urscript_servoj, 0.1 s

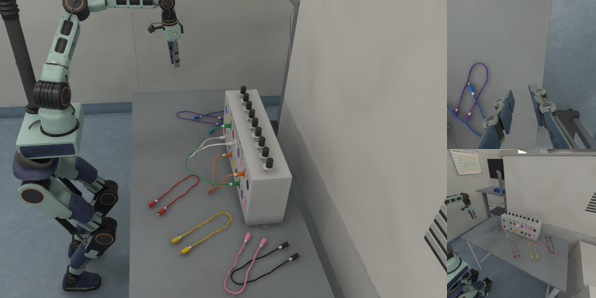R joints -73 46 -78 80 46 83 -19, 516 263 1066, 10 3 -100, -29 96 0, 29. Torso joints 308. Base. Camera 396 -1431 1972, 16 75 -64, 98 -17 5
servoj([-1.2777, 0.8006, -1.3693, 1.4007, 0.8114, 1.4524, -0.3271])
rq_move(202)
set_torso([0.308])
set_base([0.000, 0.000, 0.0000])

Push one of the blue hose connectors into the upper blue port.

servoj([-1.2760, 0.8023, -1.3719, 1.4008, 0.8125, 1.4534, -0.3132])
